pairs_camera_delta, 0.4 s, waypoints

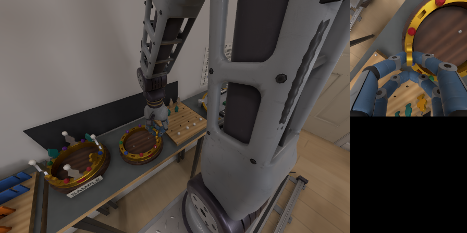R -76 66 541, 0 76 65, -99 -9 10, 2, tips 18 -8 146, 18 11 147, -18 6 146, -18 -4 146. Camera 487, 0 -76 -65

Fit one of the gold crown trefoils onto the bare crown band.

position x=+0 y=+9 z=+7 grip=-2 thumb thumb_x=+0 thumb_y=+14 thumb_z=-7 index index_x=+0 index_y=-21 index_z=-10 middle middle_x=+0 middle_y=-17 middle_z=-9 ring ring_x=+0 ring_y=+17 ring_z=-9
